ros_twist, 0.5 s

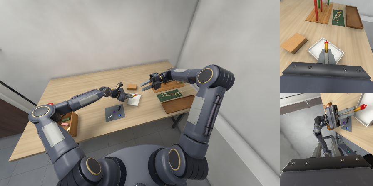R 490 -92 219, -24 95 -21, -14 -25 -96, 32. L 549 -5 61, 20 -76 -62, -97 -26 0, 9. Camera 51 -11 675, 65 -9 -76, -14 -99 0

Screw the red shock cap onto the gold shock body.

right_twist: {linear: {x: 0.000, y: 0.000, z: -0.001}, angular: {x: 0.00, y: 0.00, z: 0.00}}
right_gripper: {position: 0.032}
left_twist: {linear: {x: 0.000, y: 0.000, z: -0.068}, angular: {x: 0.00, y: 0.00, z: 0.00}}
left_gripper: {position: 0.000}
